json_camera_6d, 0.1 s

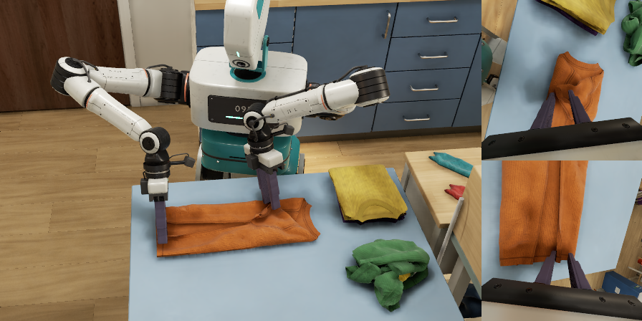R -206 199 1569, 4 96 26, 11 25 -96, 30. L 85 114 1664, 17 88 44, 49 31 -81, 34. Base. Camera 2037, 2 -75 -66
{"right": {"position": [-0.206, 0.199, 1.569], "rotation": [0.993, -0.067, 0.096, 0.110, 0.254, -0.961], "gripper": 0.030}, "left": {"position": [0.085, 0.114, 1.664], "rotation": [0.853, -0.355, 0.382, 0.493, 0.310, -0.813], "gripper": 0.034}, "base": [0.000, 0.000, 0.000]}

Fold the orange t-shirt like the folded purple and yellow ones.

{"right": {"position": [-0.207, 0.192, 1.576], "rotation": [0.993, -0.069, 0.099, 0.116, 0.333, -0.936], "gripper": 0.030}, "left": {"position": [0.079, 0.108, 1.670], "rotation": [0.855, -0.376, 0.357, 0.494, 0.379, -0.783], "gripper": 0.034}, "base": [0.000, 0.000, 0.000]}
